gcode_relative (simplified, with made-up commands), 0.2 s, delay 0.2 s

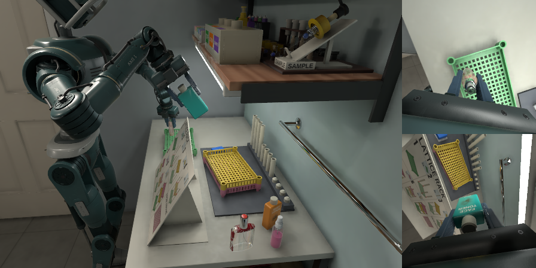R 463 -275 420, 57 -1 -82, 82 -1 57, 56. L 392 265 89, 14 22 -96, 86 -50 1, 29. Base. Camera 417 -1056 670, 10 89 -44, 99 -11 0

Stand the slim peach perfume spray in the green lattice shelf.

T1 G91 G1 X0.0 Y0.0 Z0.0 A0.0 B0.0 C0.0 S49.8
T2 G91 G1 X0.2 Y-0.7 Z-5.7 A0.0 B-0.4 C0.0 S26.4
